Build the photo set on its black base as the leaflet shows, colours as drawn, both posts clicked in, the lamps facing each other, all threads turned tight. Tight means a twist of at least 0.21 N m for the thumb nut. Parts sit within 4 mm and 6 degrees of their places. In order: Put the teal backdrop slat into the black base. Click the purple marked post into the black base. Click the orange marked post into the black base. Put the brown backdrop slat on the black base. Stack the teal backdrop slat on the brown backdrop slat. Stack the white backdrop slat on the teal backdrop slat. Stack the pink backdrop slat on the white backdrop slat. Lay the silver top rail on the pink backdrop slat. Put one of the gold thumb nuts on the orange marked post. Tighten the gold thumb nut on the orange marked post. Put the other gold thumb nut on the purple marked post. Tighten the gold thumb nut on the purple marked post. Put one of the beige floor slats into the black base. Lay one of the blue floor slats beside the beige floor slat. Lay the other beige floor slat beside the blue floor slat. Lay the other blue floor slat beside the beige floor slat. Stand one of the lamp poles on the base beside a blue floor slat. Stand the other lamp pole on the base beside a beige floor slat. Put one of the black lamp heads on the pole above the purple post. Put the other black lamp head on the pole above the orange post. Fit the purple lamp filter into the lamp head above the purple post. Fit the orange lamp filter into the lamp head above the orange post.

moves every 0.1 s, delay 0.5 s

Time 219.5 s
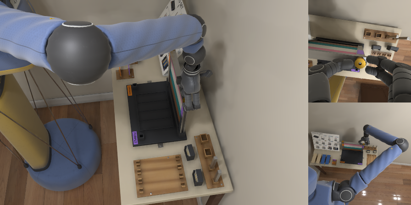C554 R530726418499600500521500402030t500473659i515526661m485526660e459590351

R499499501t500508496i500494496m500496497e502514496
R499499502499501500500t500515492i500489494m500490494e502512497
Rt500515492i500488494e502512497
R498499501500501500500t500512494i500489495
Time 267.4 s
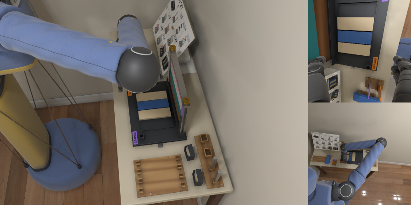C554 R480764477519598501403519486152t500395669i515602671m485603671e485633378

R482512563500500505500
R483515561500500505500e500521558
R484522556500500504500e498521553
R486528548500500503500
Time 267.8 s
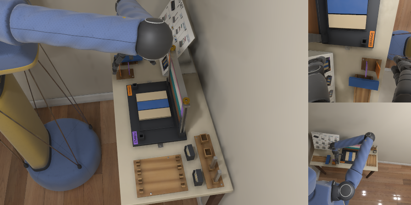C554 R472765505511599500402511486152t500395669i515602671m485603671e495635410

R491527531501500502500
R495523516501500501500
R498513504
R499504500
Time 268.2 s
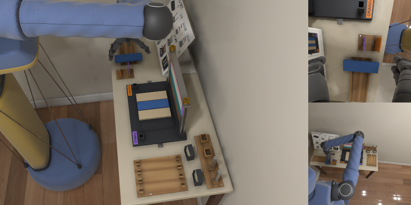C554 R466770529504600499401504487152t500395669i515602671m485603671e497642438

hold
R499499501
hold
hold
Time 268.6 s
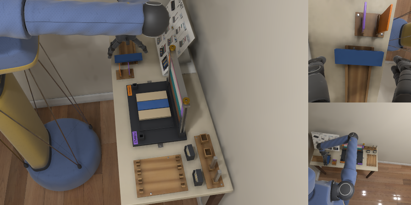C554 R462783543500600498401499487152t500395669i515602671m485603671e495652453

R499502501t500509505i500495503m500494504
R500505501
R500508501m500494504
R499509501t500503502i500496502m500494503
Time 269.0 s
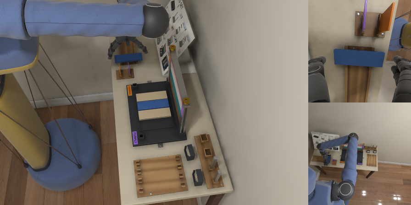C554 R462783543500600499401500487152t500395669i515602671m485603671e495653453

R499507500t500502501i500497502m500494503
R499504500t500502501i500497502m500494503
Rt500503502i500498502
R499500501i500497502m500496501
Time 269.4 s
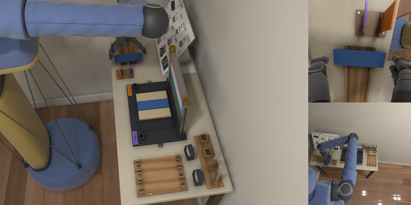C554 R462785544500600499401500487152t500403673i515598673m485598674e495654453

Rt500503501i500496502m500495500
Rt500504501i500495502m500494500
Rt500501500i500495501m500500501
Rt500499500m500501501
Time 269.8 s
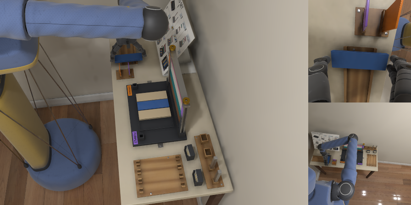C554 R462788543500600499401500487152t500406675i515595675m485592677e495657453

Ri500494501
Rt500506503i500496502m500494502
R499496501t500516505i500490504m500487503
R499492500t500525507i500484505m500481504
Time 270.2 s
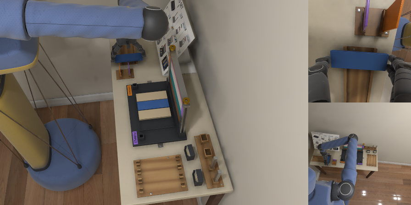C554 R462788544500600499401500487152t500408676i515591677m485588677e495657453

R499482499t500526507i500481506m500480505
R500473496
R505464485i500480505e505473481
R511459471i500481505m500480505e506468465
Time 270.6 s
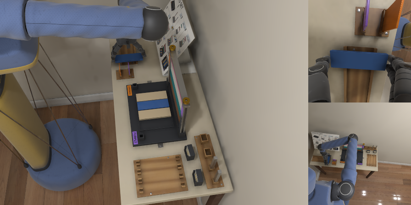C554 R462788544500600499401500487152t500408676i515588678m485588679e495657453

R517466457e505472448
R519477446e502480438
R520486441e498486436
R518491440e495489435
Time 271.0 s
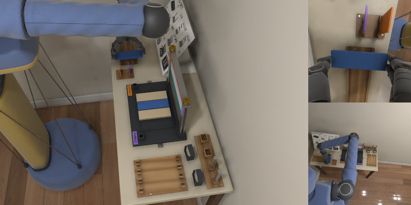C554 R463780542500600499401500487152t500410677i515587679m485587678e495652452

R516494440e491492433
R513497440e488494434
R513498439e484493435
R511502438499500501500e480499434
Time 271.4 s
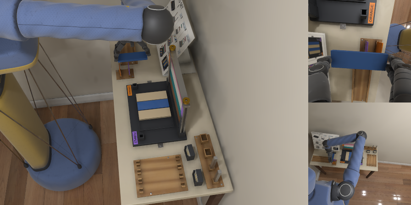C554 R470768525501600500401501487152t500410677i515587679m485586678e497640431

R512501439e477497436
R511506437499501501500e474499438
R512507438e472500440
R513509439e469502444
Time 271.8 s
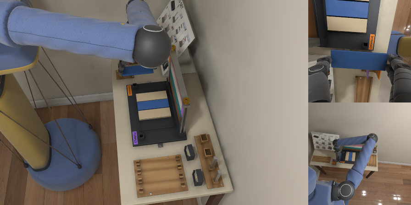C554 R478766494500600500401500487152t500410677i515587679m485586678e493635402

R514514440e468506447
R517517443i500482504m500479505e470505455
R519522450
R521524459
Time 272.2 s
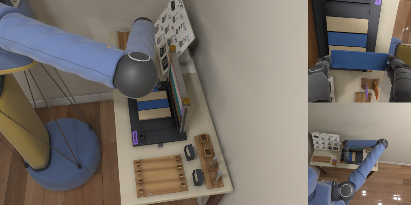C554 R483767467499600500401499487152t500410677i515587679m485586678e483634375

R518523474
R514517488
R507508497
R501501500
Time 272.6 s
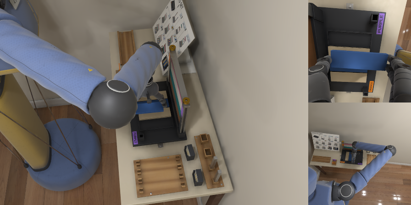C554 R490775441498600499401498487152t500410677i515587679m485586678e470636353

hold
hold
R499498501
hold
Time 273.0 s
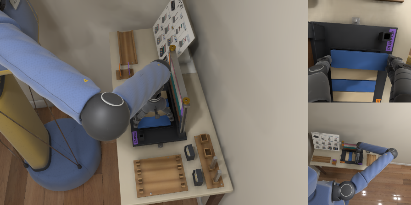C554 R497784431498600499401498487152t500409677i515587678m485586678e466640347

R500498502
R499498502
hold
hold
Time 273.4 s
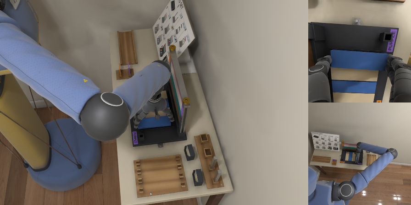C554 R497784431499600499401499487152t500409677i515587678m485586678e465641347

R499498501
hold
R499499501500499500500
R499500502500498500500
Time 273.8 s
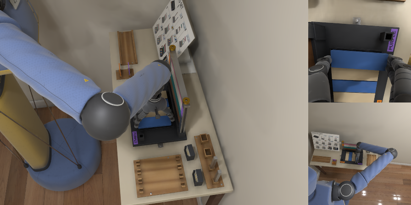C554 R498784431499600499401499487152t500409677i515587678m485586678e466641347

R499501502t500524506i500483505m500478505
R499501501
R499502500
R499502501
R498502501
R498502501
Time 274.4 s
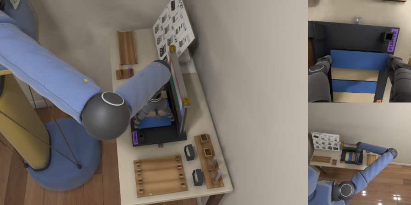C554 R498784431499600499401499486152t500409677i515587678m485586678e466641348

R499501501
R499500501
hold
hold
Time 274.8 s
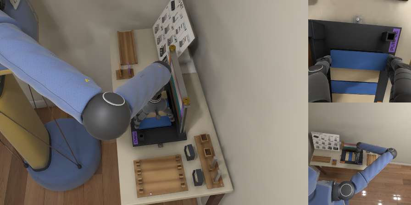C554 R498786431499600499401498486152t500409677i515586679m485586678e466641348

hold
R499499500t500512504i500492502m500489503
R498499500t500499500i500500501m500500501e500499500
Rt500499500i500502500m500502500e500499500
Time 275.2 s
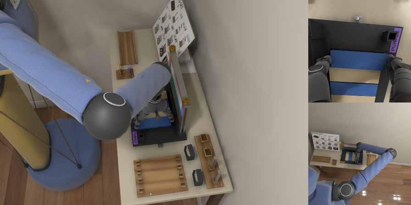C554 R498787431499600499401499486152t500409677i515586679m485586678e466642348

Rt500498499i500503500m500503500
R499498501500500499500t500498499i500502499m500502500
R499496500500500496500
R498492500501500491500t500499500i500501499m500502499
R496488500502500486500i500502499
R496486500502500484500m500502499
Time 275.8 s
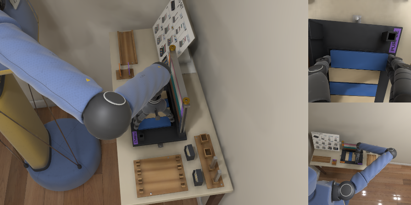C554 R497787431499600499401499486152t500407676i515588679m485588678e467642348

R498487501502500486500
R502492502502500491500i500501500
R505496502501500495500
R505498502
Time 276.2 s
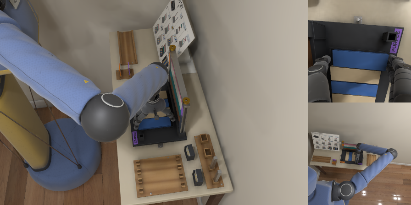C554 R498786431505600500401505486152t500405675i515590678m485590678e464641346

R503498502
R500498501
hold
hold
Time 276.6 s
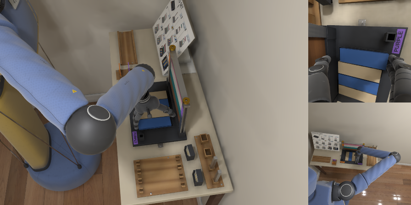C554 R498781431524597502404524486152t500405676i515592677m485592677e458642338

hold
hold
hold
hold
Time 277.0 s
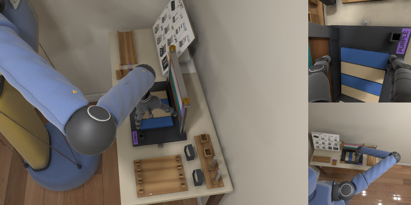C554 R500781432526597502404526486152t500405676i515593677m485592677e458642338

R498499500
Re499499500
hold
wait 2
R496492501
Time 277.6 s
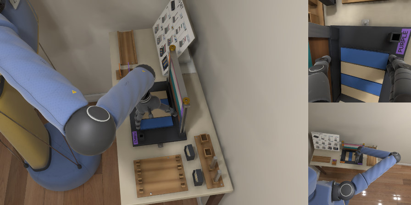C554 R500781431526597503404526486152t500405676i515593677m485592677e458642338

R493486501
R492485501500501500500
R493487501
R496492501
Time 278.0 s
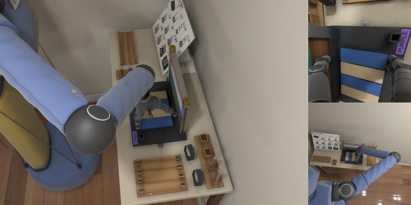C554 R500781431526597502404526486152t500405676i515593677m485592677e458641338

R498496501500500500500
hold
hold
R498489497501502500500t500507501i500495501m500495501
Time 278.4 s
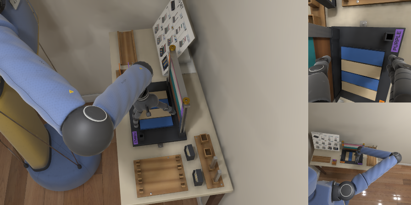C554 R498777431526597503404526487152t500405676i515592677m485592677e456640337

R498477491501504501500t500514501i500487501m500488501
R500468480501507503500t500513501i500489501m500488501
R504463469502510504500t500511500i500489500m500488500e471482474
R511463461503513506500t500507500i500489500m500489500e468483473
R518466458503515507500t500506500i500489500m500489500e473486479
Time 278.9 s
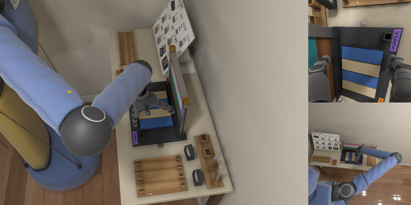C554 R497775431526597503404526487152t500405676i515592677m485592677e456639336

R525472459502516508500t500505500i500489500m500489500
R532476460501516508500t500506500i500489500m500489500
R538481462501517508500t500507500i500489500m500489500
R542485465501517508500t500508500i500489500m500489500
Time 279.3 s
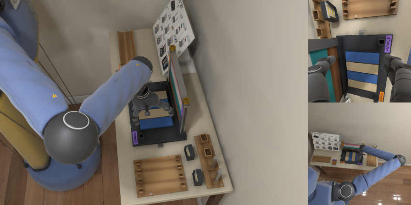C554 R497766425524597503403524495139t500419677i515581679m485580679e447633328

R544489468500516508500t500508500i500489500m500489500e519492515
R548491470499516507500t500508500i500489500m500489500
R549494472499515506500t500509500i500489500m500488500
R550497472499514505500t500509500i500488500m500488500
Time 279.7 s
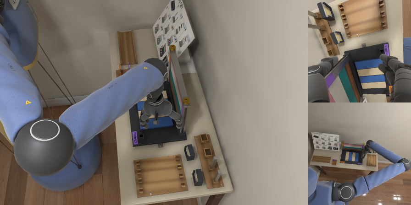C554 R508751405513599503403512521115t500428677i515566678m485565678e438628321

R550502474498512502500t500509500i500488500m500488500
R551505475498509500500t500509500i500488500m500488500e533503532
R547512478499505499500t500510500i500488500m500488500
R541517483t500511500i500494500m500494500
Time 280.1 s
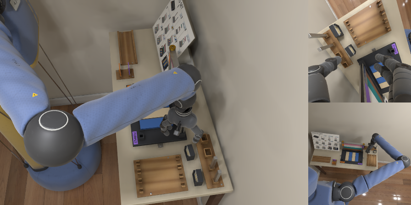C554 R524747391503600503409501541095t500436677i515554678m485554678e444626326

R526521489t500512499i500494499m500495499
R512518495t500513500m500498500
R502511499t500502499m500497499
R499502501499500499500t500507498i500492498m500492498
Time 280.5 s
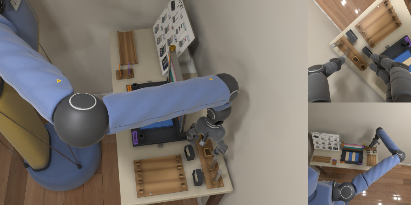C554 R549748378496600503420495560068t500448677i515539679m485538678e457626338

Rt500502500i500500501m500499500
Rt500510498i500495499m500495499
Rt500502501i500499501m500499501
R498504501t500504501i500496501m500497501
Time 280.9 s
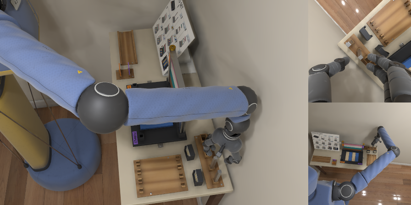C554 R562757372496600503421495561046t500462677i515531678m485531678e465630347

R497509500499500499500t500502501i500497501m500497501
R496513500t500504500i500495500m500496500
R497514501t500505500i500494500m500495500
R498512502t500505500i500495500m500495500
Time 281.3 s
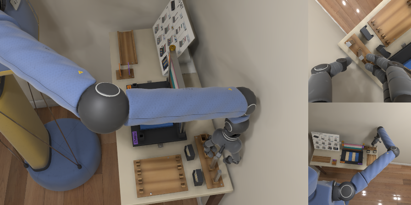C554 R562758372496600502421496561037t500467676i515527678m485527677e466631347

R498508502t500505500i500495500m500495500
R498503501t500505500i500494500m500495500
Rt500505500i500495500m500495500
Rt500505500i500495500m500495500
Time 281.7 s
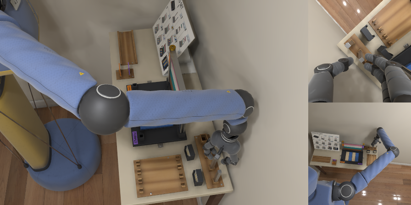C554 R562762372497600502421497561029t500472677i515523678m485523678e466633347

Rt500505500i500494500m500495500
Rt500505500i500494500m500495500
R499498501t500505500i500494500m500495500
Rt500504498i500497498m500497498
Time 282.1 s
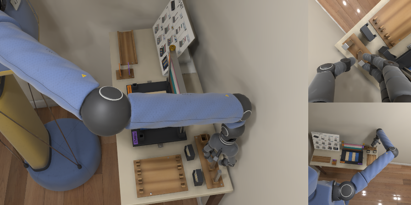C554 R562766372497600502421497561017t500478676i515517678m485517678e466635348

R499498501t500508496i500494496m500494497
R499495501t500513494i500490495m500490495
R498491501
R498483501i500490496e502493503
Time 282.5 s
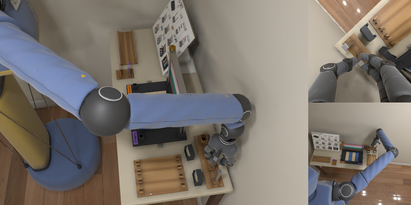C554 R561766372497600502421497561006t500483677i515511679m485512678e466635348

R496475502t500512495m500490496
R488467506
R478464511
R464464518
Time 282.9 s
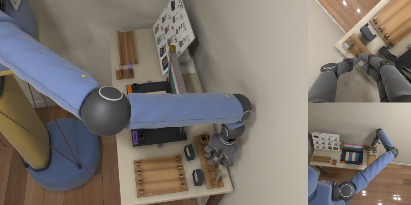C554 R562766372497600502421497561004t500484676i515510678m485511678e466635348

R451468523
R444475525e475493476
R442481526e475495477
R441486527e476498479
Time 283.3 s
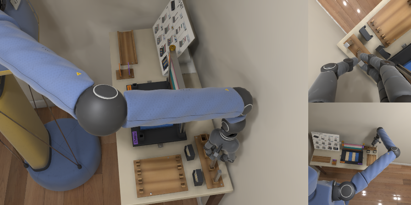C554 R560757373498600502421497561003t500485676i515509678m485511678e463630344

R440491527e478503482
R440496528e480504484
R440500529e485505489
R441505530e488507491
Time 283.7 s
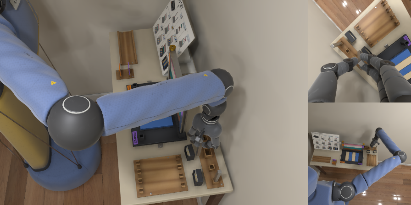C554 R541744382499600501421498561003t500485676i515509678m485511678e451624332

R442511531e492508494
R448518530501500502500e497509497
R457524527e503511502
R471526519e505509503
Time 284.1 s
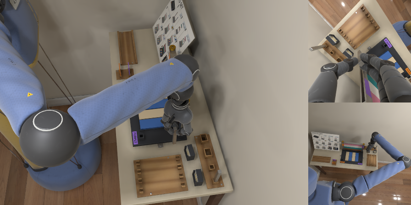C554 R519740392499600501421499561003t500485676i515509678m485511678e440624323

R485521511e503508501
R494512505
hold
hold
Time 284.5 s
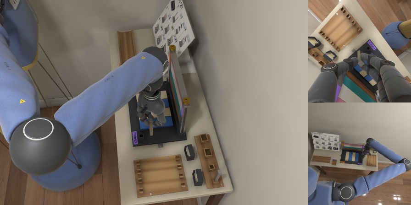C554 R492744406498600501421498561003t500485676i515509678m485511678e437627321

hold
R498498501
R498500500500501500500
R497502498501501501500
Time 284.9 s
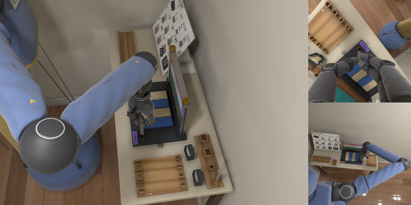C554 R484754411497600501421497561003t500485676i515509678m485511678e440630322

R497503498
R497503499
R498503501
R498503501
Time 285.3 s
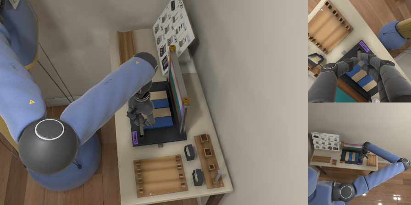C554 R484754411497600502421497561003t500485676i515509678m485511678e439630322

R498503501
R499502501
R499502501
R499503501
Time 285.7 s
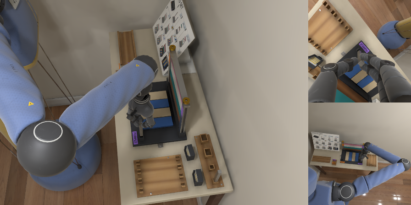C554 R484755410496600503421495562003t500485676i515509678m485511678e438631321

R499504501
R499504501
R498504501
R498504501
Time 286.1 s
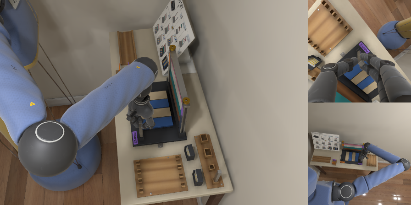C554 R483757410496600503421495562003t500485676i515509678m485511678e439631322

R498504501
R499504501
R499504500
R499503500
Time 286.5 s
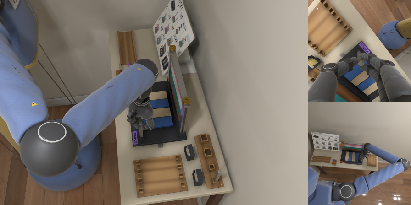C554 R484760410496600503421495562003t500485676i515509678m485511678e439632322

R499502501500501499500
R499501502
R498501501
hold
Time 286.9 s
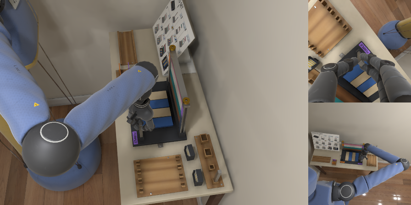C554 R483762410496600503421495562003t500485676i515509678m485511678e440633322

hold
hold
R499497501t500506498i500495498m500495498
Rt500501500i500499500m500499500
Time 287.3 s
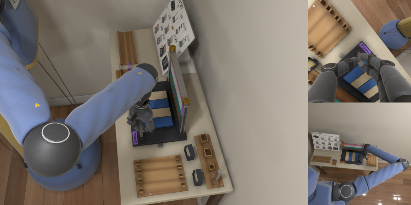C554 R484764410497600503422496562003t500485676i515509678m485511678e440634323

Rt500498500i500502500m500502500
Rt500497500i500503500m500503500
Rt500496499i500504499m500504499
R499496501t500492500i500511500m500509500
R499487501t500486500i500517500m500516500
